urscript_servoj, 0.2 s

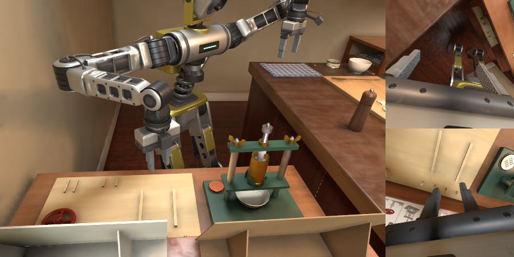R joints 111 94 -109 114 -90 92 28, 328 -441 221, 0 0 -100, 15 99 0, 38. L joints 137 63 -103 119 -57 105 -122, 318 256 411, 0 0 -100, 0 -100 0, 110. Torso joints 432. Base. Camera 775 -802 703, -57 63 -54, 72 69 5
servoj([1.9320, 1.6419, -1.8990, 1.9836, -1.5779, 1.6108, 0.4917]) # right
rq_move(167) # right
servoj([2.3929, 1.1061, -1.8011, 2.0748, -1.0006, 1.8362, -2.1360]) # left
rq_move(0) # left
set_torso([0.432])
set_base([0.000, 0.000, 0.0000])

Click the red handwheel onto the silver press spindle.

servoj([2.0026, 1.7751, -2.0096, 1.9624, -1.6515, 1.5903, 0.1995]) # right
set_base([0.000, 0.000, -0.0003])
